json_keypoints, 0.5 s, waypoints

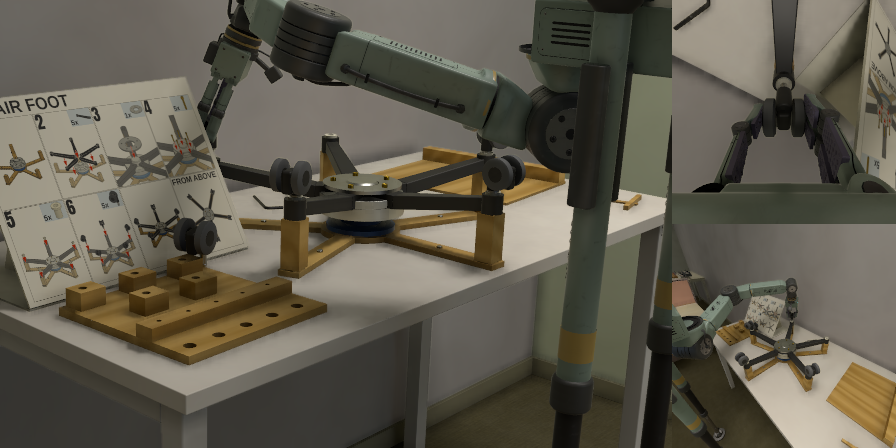R 875 48 177, 30 21 -93, -58 82 0, 48. Base. Camera -487 1323 513, 62 -74 -26, -76 -65 3
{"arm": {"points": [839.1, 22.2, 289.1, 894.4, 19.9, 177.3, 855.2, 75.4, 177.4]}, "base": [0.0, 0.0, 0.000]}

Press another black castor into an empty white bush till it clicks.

{"arm": {"points": [840.0, 23.1, 262.1, 892.6, 24.6, 150.4, 858.7, 72.6, 150.5]}, "base": [0.1, 0.0, 0.000]}
